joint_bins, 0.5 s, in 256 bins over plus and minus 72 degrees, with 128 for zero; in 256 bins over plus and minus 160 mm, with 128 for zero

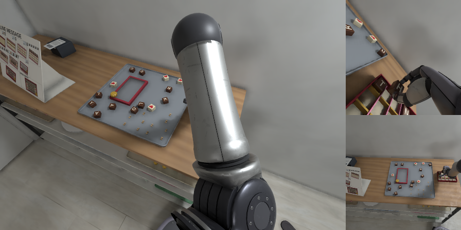R joints 131 24 -41 114 14 33 18, 349 -548 870, 10 -25 -96, 35 -90 27, 14, tips 13 21 104, 12 58 105, 6 37 57, -8 35 51. Torso joints 760. Base. Head -46 52. Camera 103 -57 1426, 43 -44 -78, -72 -70 0

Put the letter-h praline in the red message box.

127 129 128 128 128 130 128 0 128 128 128 128 128 128 128 128 128 128 128 128 128 128 128 128 128 128
